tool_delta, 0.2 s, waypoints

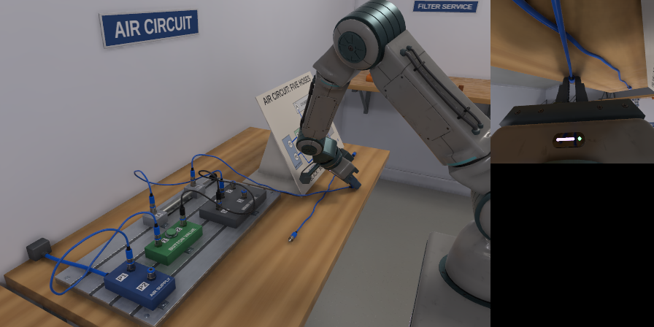R 314 499 975, 65 71 27, -38 0 92, 11. Base. Camera 516, 0 41 91, 100 0 0

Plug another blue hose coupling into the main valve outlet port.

R493501477502505503489 B500500500
